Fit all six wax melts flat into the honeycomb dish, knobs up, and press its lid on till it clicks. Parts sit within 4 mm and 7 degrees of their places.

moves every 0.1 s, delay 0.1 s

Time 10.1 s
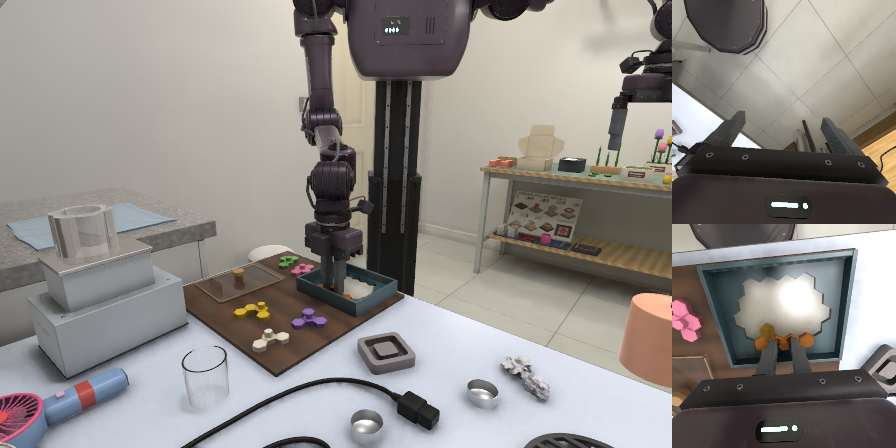C517 R498586421500600500573500432019e491512509 L645519430500600500600500494110e671420492

R495479499499502500511
R486484496500506500500
R472491490500512500500
R457495482500519500500
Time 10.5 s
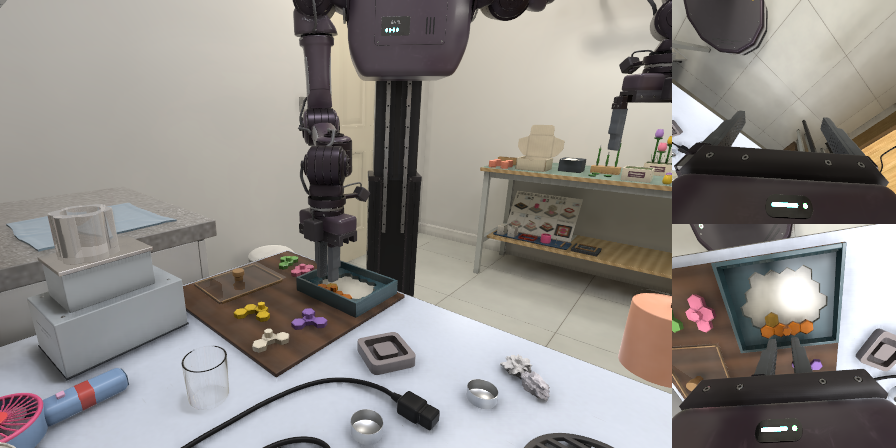C517 R494579419500600500568500427028e489512509 L645519431500600500600500494110e671420492

R448499480500523500500
R446502479500523500500
R454505482500520500500
R467508488500515500500
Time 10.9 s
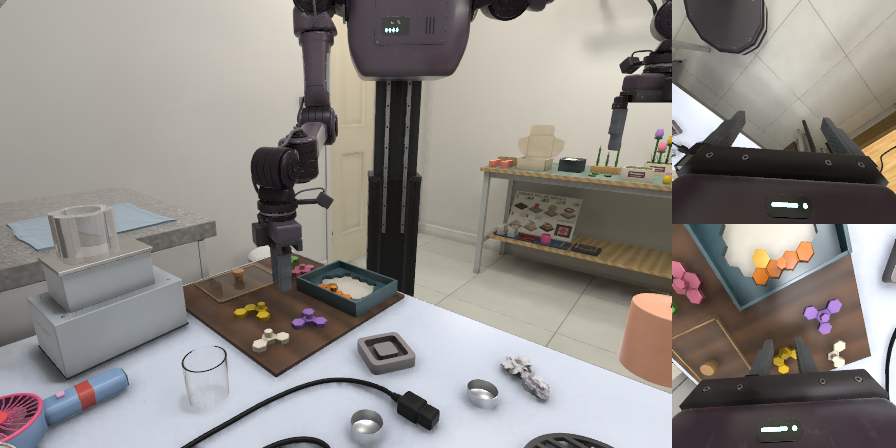C517 R472579410500600500540500408030e488511499 L645519430500600500600500494110e671420492

R481507494500509500500
R492503498
hold
hold
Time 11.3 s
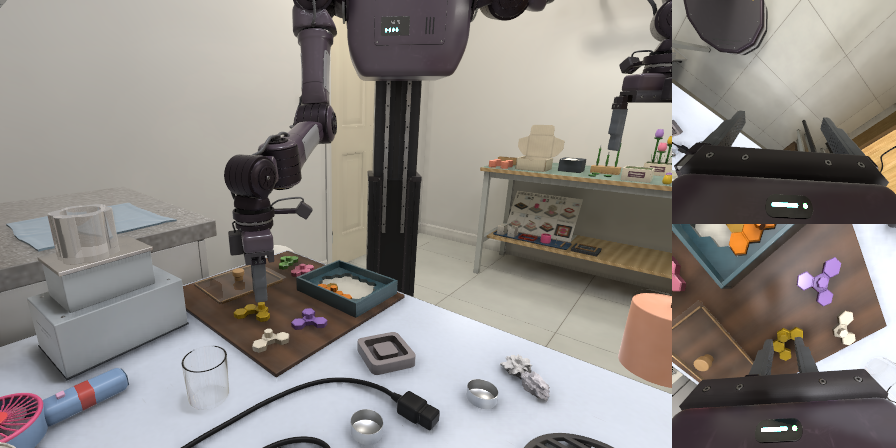C517 R465582407501600500529500404030e487509492 L645520430500600500600500494110e671420492

hold
hold
R499508501
R499515501499500500500
R500514501
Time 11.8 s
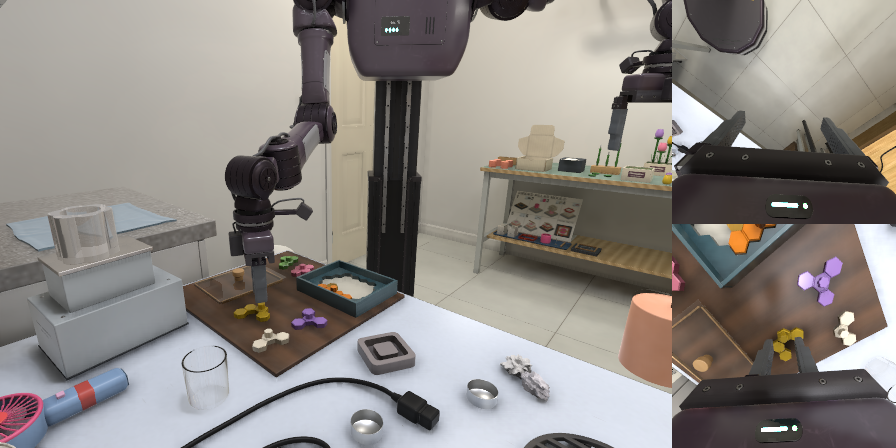C517 R465583407500600500530500405030e487509492 L645519430500600500600500494110e671420492

R499509501500500500470
R499504501
hold
hold
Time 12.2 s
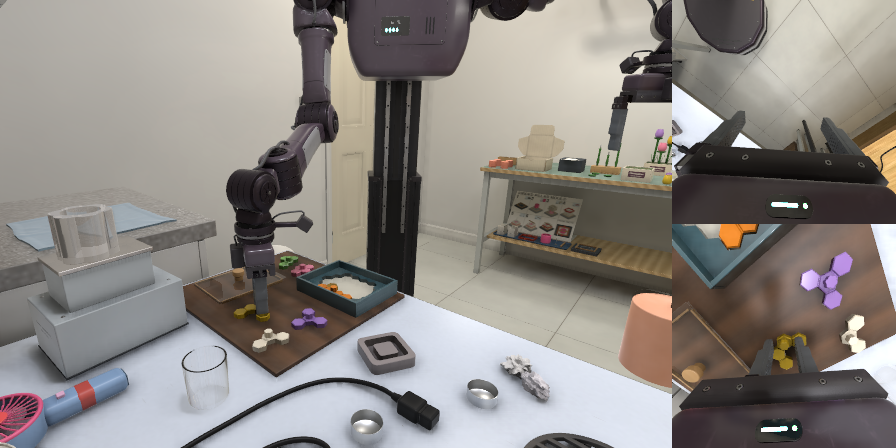C517 R465588407500600500530500405030e488509491 L645520430500600500600500494110e671420492

hold
hold
hold
hold
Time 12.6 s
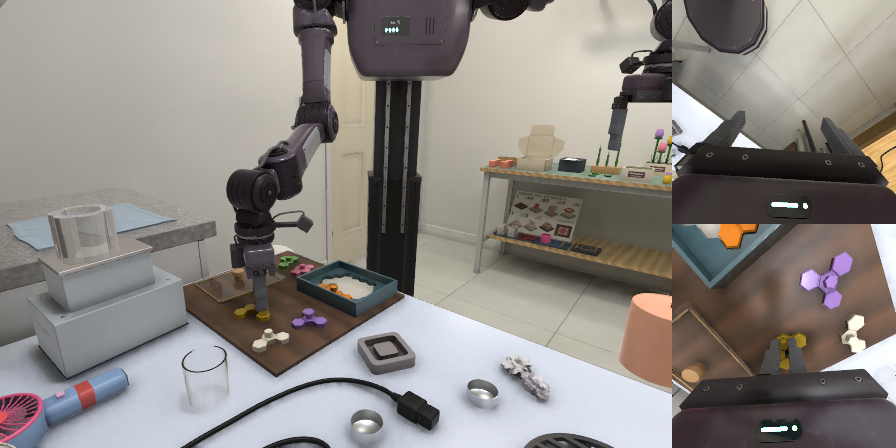C517 R465588407500600500530500405011e488509491 L645520430500600500600500494110e671420492

R499497501
R499484501
R500472501499499500500
R503475502500494500500
R506484504500487500500
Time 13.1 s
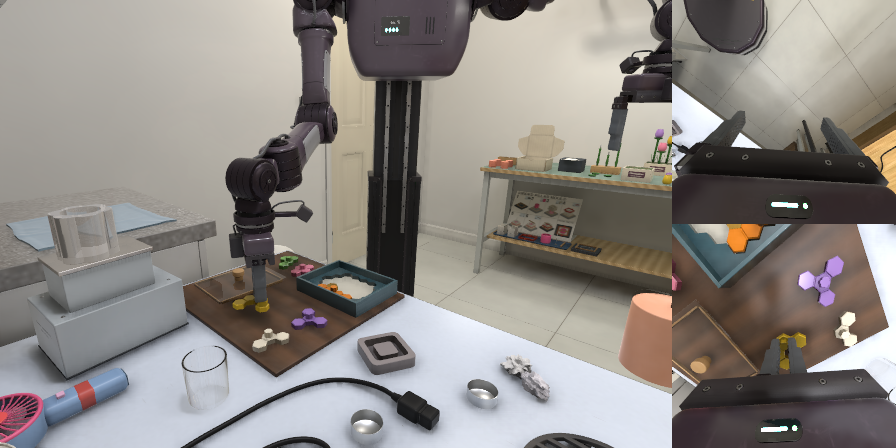C517 R465581407500600499530499405011e488510493 L645520430500600500600500494110e671420492

R510491504500479500500
R514496506500473500500
R516499507500468500500
R518500507500466500500
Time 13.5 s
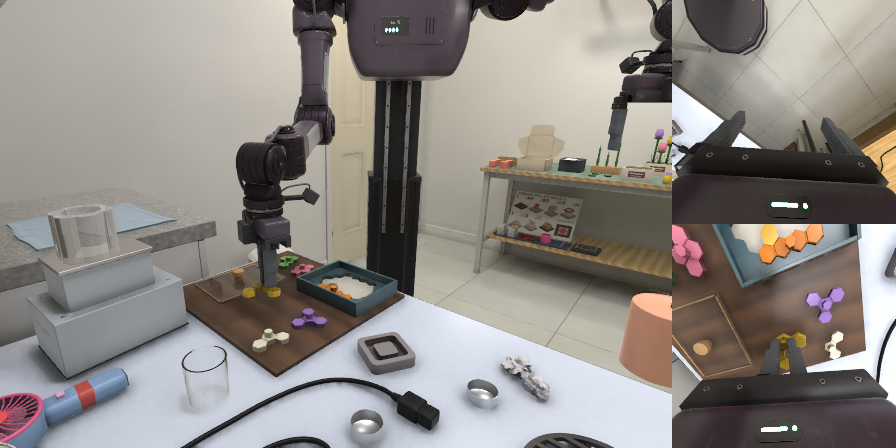C517 R470577409500600499557500418011e486511497 L645520430500600500600500494110e671420492

R519499507500465500500
R519500507500465499500
R518500507500465499500
R518500507500465500500
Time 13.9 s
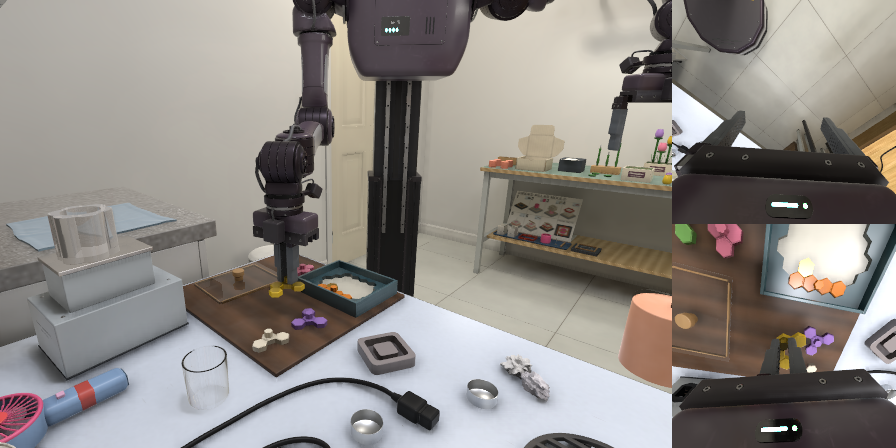C517 R478577412500600500591500459011e486511502 L645519430500600500600500494110e671420492

R518499507500465500500
R518499507500465500500
R518500507500465500500
R518500507500465500500
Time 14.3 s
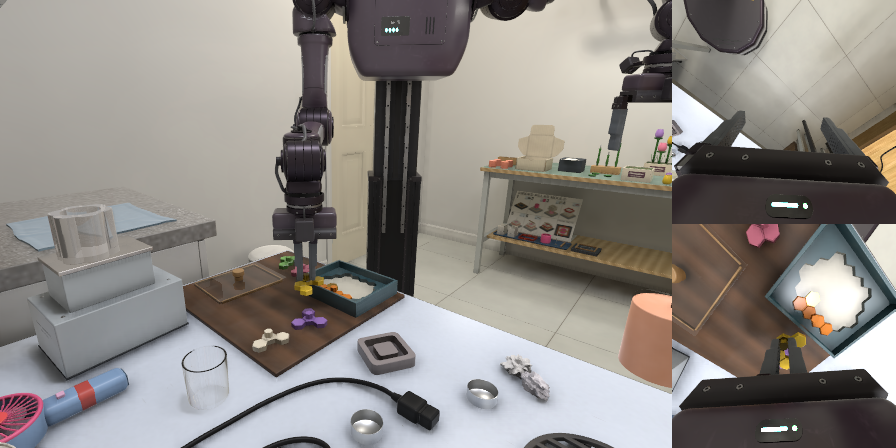C517 R487576414500600500599500513011e486512505 L645519430500600500600500494110e671420492

R518500507500465499500
R518500507500465499500
R519499507500465500500
R518499507500465500500
